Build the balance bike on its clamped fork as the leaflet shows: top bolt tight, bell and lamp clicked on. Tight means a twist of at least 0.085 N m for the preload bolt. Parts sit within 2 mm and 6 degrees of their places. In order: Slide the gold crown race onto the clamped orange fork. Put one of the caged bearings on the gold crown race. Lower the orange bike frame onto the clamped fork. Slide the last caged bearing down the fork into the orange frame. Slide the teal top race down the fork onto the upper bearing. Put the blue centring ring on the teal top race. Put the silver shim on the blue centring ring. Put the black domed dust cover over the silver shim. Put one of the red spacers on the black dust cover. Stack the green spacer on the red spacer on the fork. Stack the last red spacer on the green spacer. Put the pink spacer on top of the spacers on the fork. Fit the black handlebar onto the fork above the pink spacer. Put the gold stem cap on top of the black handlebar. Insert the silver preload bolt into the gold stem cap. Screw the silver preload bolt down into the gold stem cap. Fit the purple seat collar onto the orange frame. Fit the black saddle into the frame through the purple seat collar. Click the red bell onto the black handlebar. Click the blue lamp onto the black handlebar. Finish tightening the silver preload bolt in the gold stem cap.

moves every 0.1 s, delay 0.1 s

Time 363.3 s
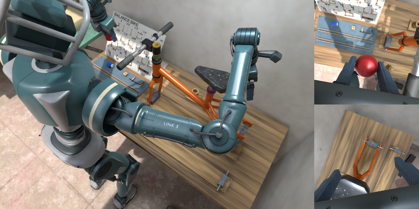C555 R578654383531595498495500400110e536630319 L445662460517596521578500438042e374611488

L542497470
L535501476
L525502483
L513502492
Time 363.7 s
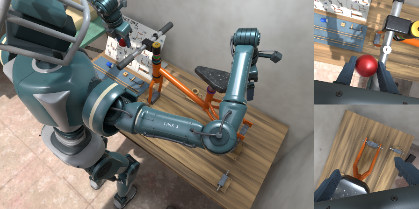C555 R579654383531595498495500400110e536630319 L463658445515597521579501439042e396605481

hold
hold
hold
L508500504
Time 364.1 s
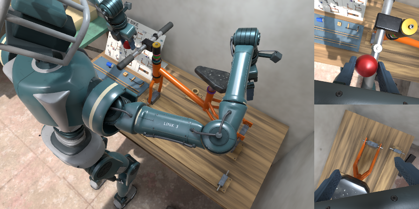C555 R578654383531595498495500400110e536630319 L467659443516597521579500439042e399605479

L517501508
L520501509
L518501509
L512503506
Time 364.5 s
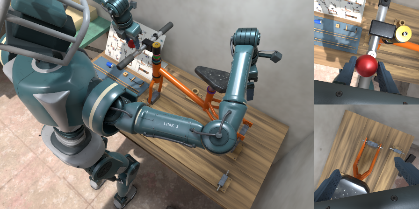C555 R578654383531595498495500400110e536630319 L473659445516597521579500439042e403606478

L507505503
L503506501
L500507500
L499507500
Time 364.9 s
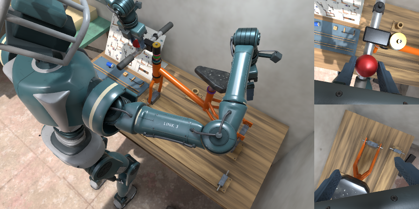C555 R578654383531595498495500400110e536630319 L476661447516597521579500439042e405607478

L500507500
hold
hold
hold
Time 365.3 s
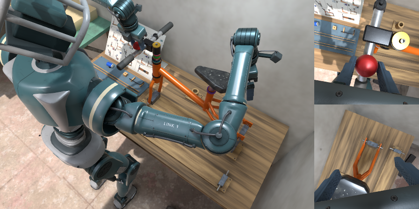C555 R578654383531595498495500400110e536630319 L476663447516597521579500439042e405608478

L500505501
L500511501
L500515501
L500519502
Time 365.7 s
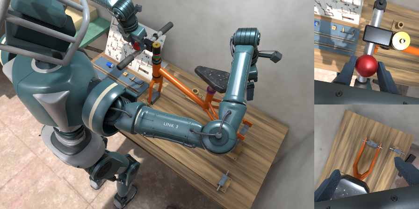C555 R578654383531595499495500400110e536630319 L477664447517596521579500439042e405609479

L500519502
hold
hold
L500513502
L500507501
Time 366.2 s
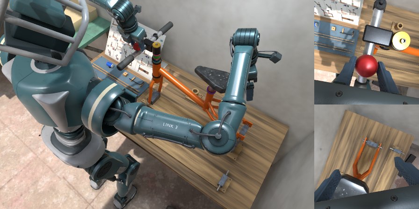C555 R578654382531595499495500400110e536630319 L477664447518596522579499439042e405609479

L499502501
L499498500
L499497500
hold
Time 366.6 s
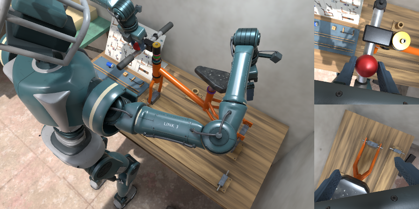C555 R578654383531595498495500400110e536630319 L477664447517596521579500439042e405609479

hold
hold
L499498500500500500512
hold
